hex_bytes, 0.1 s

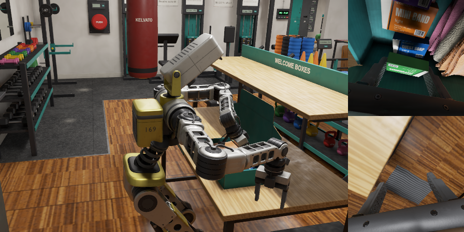R 357 670 1012, 0 100 0, 86 0 -52, 80. L 345 652 1353, 50 86 12, -24 0 97, 71. Base. Camera 750, 1 33 94, 100 -2 0

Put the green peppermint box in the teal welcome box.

80080080080080080044B8077FA8768008008005DF800800800
